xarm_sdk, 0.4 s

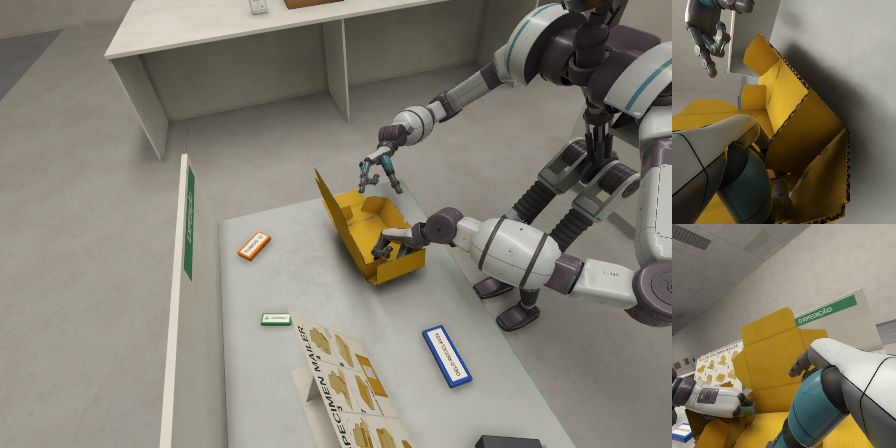R 668 -115 128, 19 86 -47, 93 -1 35, 85, tips 22 -13 152, 21 130 152, 8 55 93. L 780 116 37, 65 19 -73, -18 98 9, 0, tips 23 -43 133, 28 -64 134, 9 -56 76. Base. Camera 1061 719 904, -19 -68 -71, -94 34 -8
right.set_servo_cartesian([668.4, -114.8, 127.6, 143.0, -53.9, 120.8])
right.set_gripper_position(608)
right.move_thumb(21.7, -13.4, 151.9)
right.move_index(21.3, 129.5, 152.5)
right.move_middle(8.1, 54.7, 93.1)
left.set_servo_cartesian([779.6, 115.6, 37.2, 173.2, 42.5, -173.9])
left.set_gripper_position(0)
left.move_thumb(23.1, -43.5, 132.8)
left.move_index(28.1, -64.2, 133.9)
left.move_middle(8.7, -56.3, 76.3)
base.move(0.0, 0.0, 0.0)

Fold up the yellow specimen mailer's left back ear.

right.set_servo_cartesian([673.0, -113.8, 75.4, 140.0, -55.6, 121.8])
right.set_gripper_position(613)
right.move_thumb(21.7, -13.7, 151.8)
right.move_index(21.3, 129.0, 152.7)
right.move_middle(8.0, 54.8, 93.1)
left.set_servo_cartesian([783.9, 117.9, 25.8, 173.1, 43.1, -173.5])
left.move_thumb(25.2, -52.9, 129.2)
left.move_index(29.1, -57.2, 130.8)
left.move_middle(8.6, -55.8, 78.7)
base.move(-0.1, -0.1, 0.0)
